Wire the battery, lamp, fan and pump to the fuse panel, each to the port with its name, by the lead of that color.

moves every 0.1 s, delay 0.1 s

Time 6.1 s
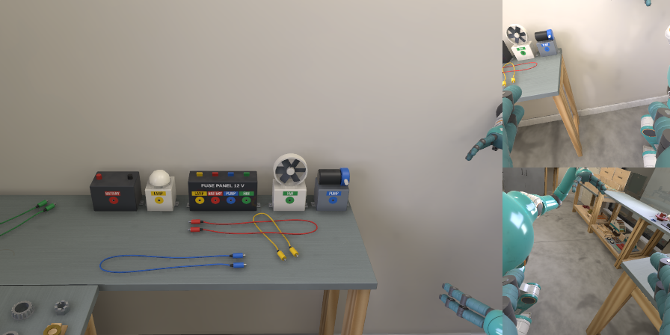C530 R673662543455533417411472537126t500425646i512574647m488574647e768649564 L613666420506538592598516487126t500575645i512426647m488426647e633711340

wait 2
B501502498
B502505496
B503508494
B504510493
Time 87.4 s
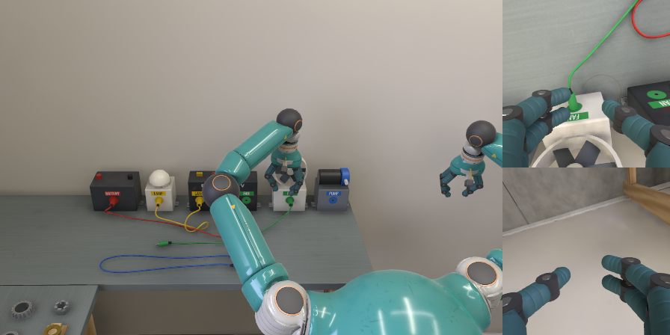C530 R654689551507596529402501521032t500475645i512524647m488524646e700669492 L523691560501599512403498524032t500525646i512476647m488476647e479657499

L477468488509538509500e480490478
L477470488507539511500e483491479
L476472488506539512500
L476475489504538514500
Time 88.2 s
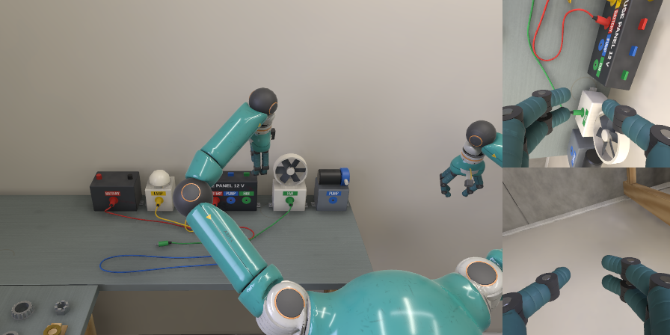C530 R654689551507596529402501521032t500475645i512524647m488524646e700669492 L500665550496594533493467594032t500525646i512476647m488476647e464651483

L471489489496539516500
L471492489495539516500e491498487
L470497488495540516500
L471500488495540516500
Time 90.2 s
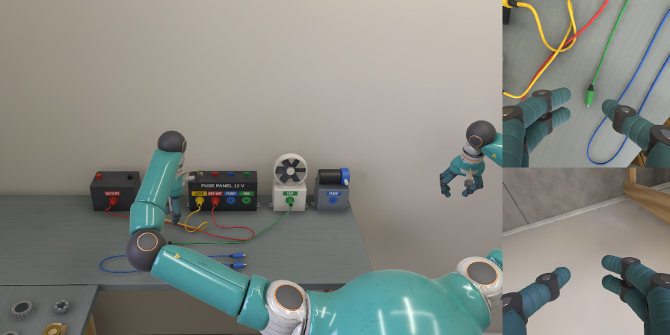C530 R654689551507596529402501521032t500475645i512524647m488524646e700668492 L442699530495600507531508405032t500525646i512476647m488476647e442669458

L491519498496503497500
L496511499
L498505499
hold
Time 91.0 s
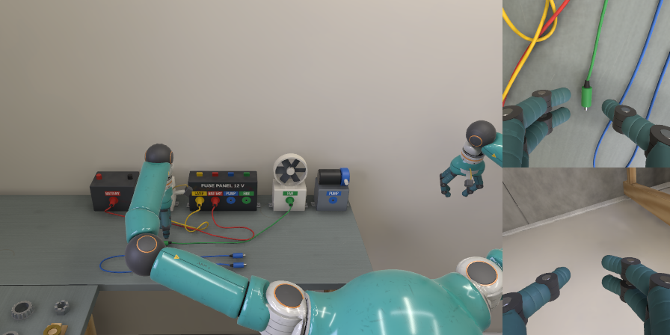C530 R654689551507596529402501521032t500475645i512524647m488524646e700668492 L437709528500600500524500403032t500525646i512476647m488476647e441672458

L499523499500498500500t500497499i500502499m500503499
L499521500t500491497i500507498m500507498
L499516500t500502501i500500501m500499500
L500510500i500499501
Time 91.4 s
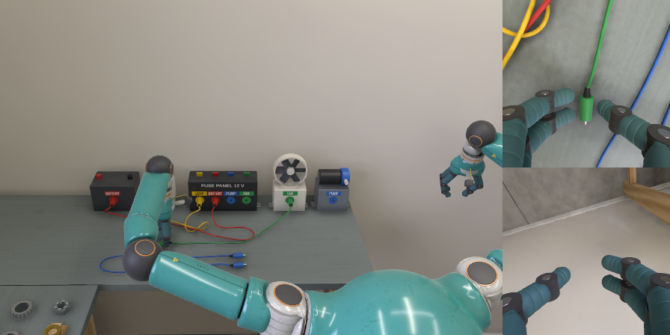C530 R654689551507596529402501521032t500475645i512524647m488524646e700668492 L437718528500600500526500404020t500518644i512481645m488481646e440673456

L500504500
hold
hold
Lt500496500i500504500m500504500
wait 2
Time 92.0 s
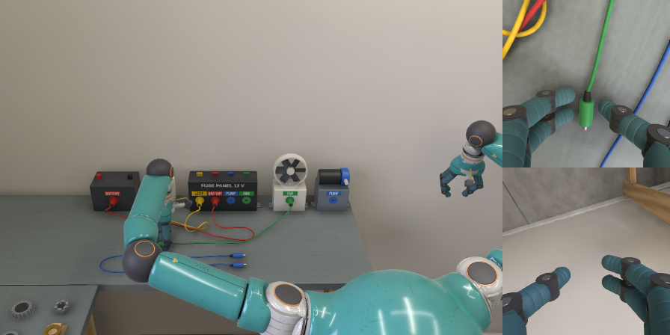C530 R654689551507596529402501521032t500475645i512524647m488524646e700668492 L437719528500600500526500404024t500521645i512480646m488480646e440674455

Lt500496500i500504500m500504500
Lt500496500i500504500m500504500
Lt500496500
Lt500496500i500504500m500504500
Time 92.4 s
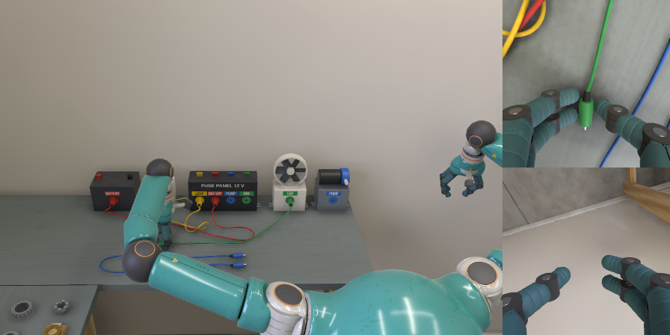C530 R654689551507596529402501521032t500475645i512524647m488524646e700668492 L437719528500600500526500404015t500517645i512485646m488485646e440674455

Lt500495500i500504500m500504500
L500502501t500501500m500499500
Lt500501500i500504500
Lt500493497i500504498m500505498
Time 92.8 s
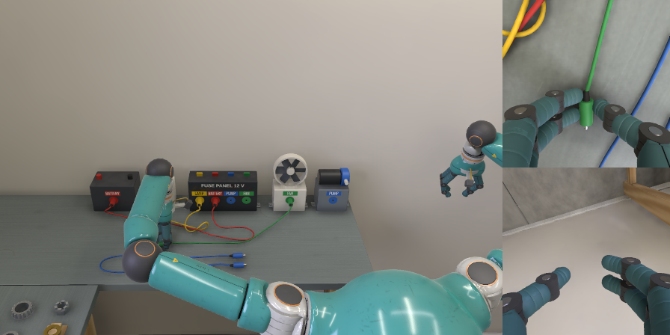C530 R654689551507596529402501521032t500475645i512524647m488524646e700668492 L437719528500600500526500404010t500515646i512489646m488486647e440674455

Lt500486494i500508496m500511496
L500502500t500480491i500511494m500515494
Lt500482492i500511495
L500498500i500512495e501496500
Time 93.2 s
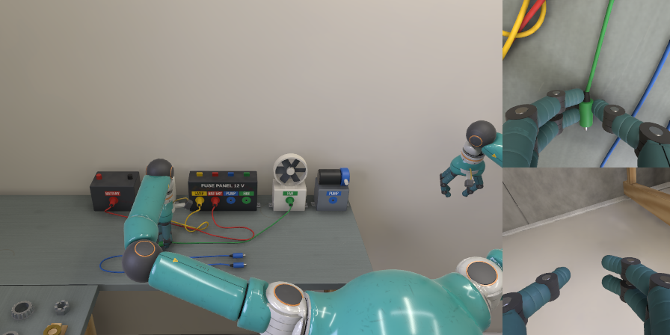C530 R654689551507596529402501521032t500475645i512524647m488524646e700668492 L437719528500600500526500404007t500513645i512490646m488487646e440674455

L501492500
L506485501502496501500
L513480503507488505500
L517479503511478507500
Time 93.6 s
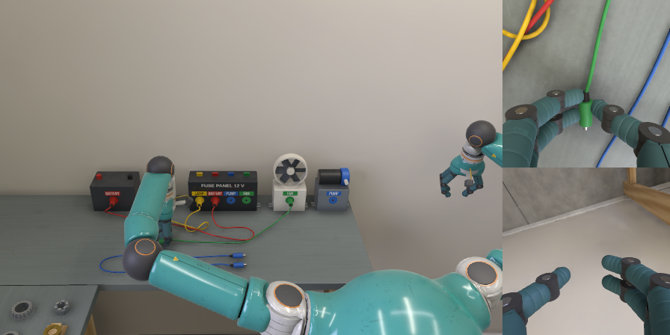C530 R654689551507596529402501521032t500475645i512524647m488524646e700669492 L438716528499600501529501404007t500513645i512490646m488487646e440672455

L518483503513468505500
L518488504514461502500
L517492504514459499500
L517493504515458496500
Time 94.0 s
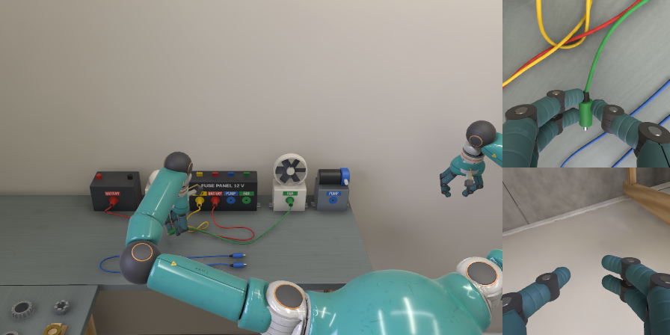C530 R654689551507596529402501521032t500475645i512524647m488524646e700669492 L446709530488598516566520427007t500513645i512490646m488487646e440671450

L516495504514457494500
L517495505513458492500
L518496505511459489500
L518496506510458487500e502497507
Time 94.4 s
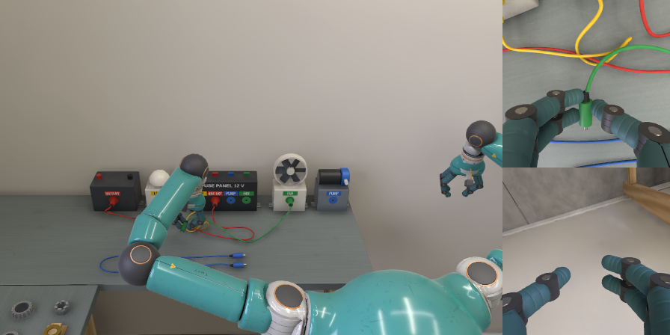C530 R654689551507596529402501521032t500475645i512524647m488524646e700669492 L453706532483595526596522485007t500513645i512490646m488487646e440671450

L518497506509458487500e503495509
L520496507509458487500e503496510
L520497507509458486500e503497511
L520498507508458485500e504497512
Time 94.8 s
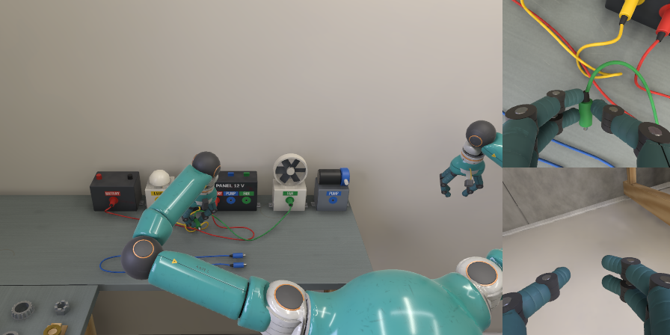C530 R654689551507596529402501521032t500475645i512524647m488524646e700669492 L461704534484594529589501546007t500513645i512490646m488487646e441669453

L519499507508459485500
L519498508508459486500
L520499508507458485500
L520500509507458485500
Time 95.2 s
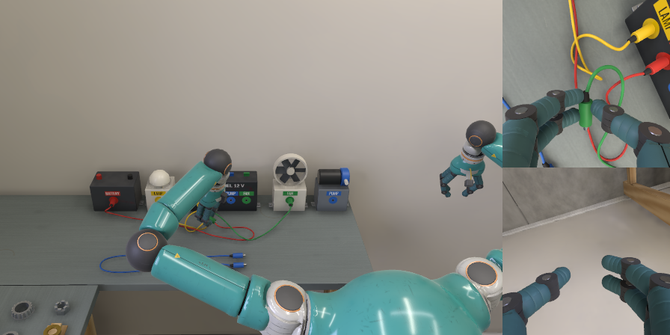C530 R654689551507596529402501521032t500475645i512524647m488524646e700669492 L470704538487594530543478588007t500513645i512490646m488487646e442668458

L519500509507459485500
L518501509506458485500
L518501509504458485500e507494514
L517501510503458485500
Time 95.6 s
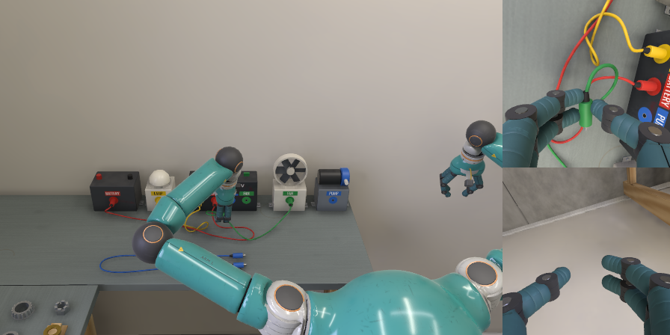C530 R654689551507596529402501521032t500475645i512524647m488524646e700669492 L478704541489594531478467592007t500513645i512490646m488487646e445668465

L517501510501458485500
L516503510498458485500
L516503511495458486500
L516503513492460488500
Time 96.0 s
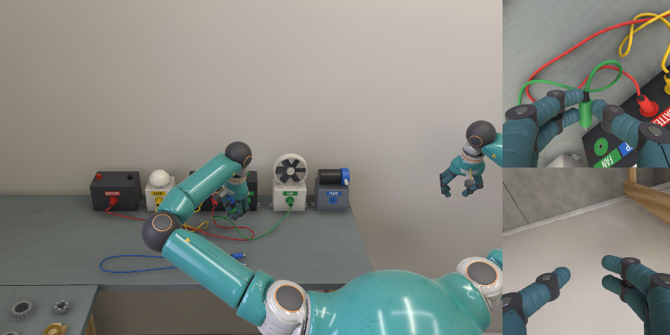C530 R654689551507596529402501521032t500475645i512524647m488524646e700669492 L486705546493597525423479560007t500513645i512490646m488487646e449666473

L516505516490463491500
L515507519489472494500e525497532
L514508521488482496500
L510507519492491498500
